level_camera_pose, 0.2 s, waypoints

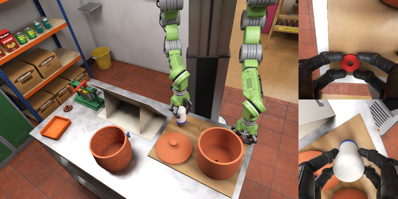R 59 822 703, 0 100 0, 87 0 50, 35, tips 19 -25 147, 18 26 146, -18 27 147, -18 -26 146. L 359 929 573, 0 100 0, -87 0 49, 20, tips 18 21 131, 18 -15 130, -18 -10 131, -18 17 131. Base. Camera 936, -10 70 70, 99 14 0
R515706426500600500587500550035t500500500i500500500m500500500r500500500 L590732393500600500413500549020t500500500i500500500m500500500r500500500 B500500500

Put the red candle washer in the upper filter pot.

R515705426500600500587500550020t500510497i500487496m500486496r500513497 L590733394499600500413499549005t500489495i500513493m500512492r500486494
